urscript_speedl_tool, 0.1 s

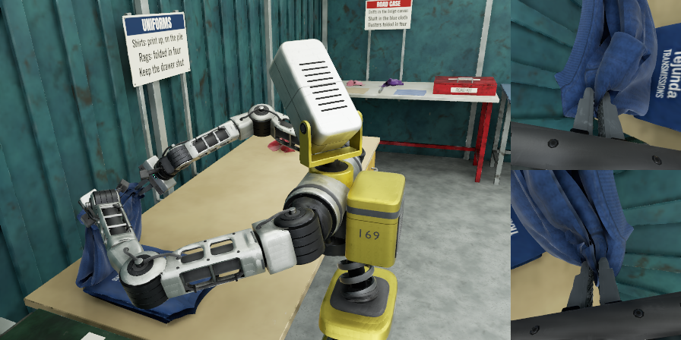R -398 532 1205, -73 60 32, -56 -80 24, 9. L -479 533 1019, -48 55 68, 56 79 -25, 8. Base. Camera 1620, -2 37 93, 100 5 0

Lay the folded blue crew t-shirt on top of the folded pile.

speedl(in_tool([0.000, -0.092, -0.022, -0.02, 0.01, 0.02]), a=5) # right
rq_move(242) # right
speedl(in_tool([0.006, 0.092, -0.022, 0.05, 0.01, -0.01]), a=5) # left
rq_move(242) # left
set_base([0.000, 0.000, 0.00])
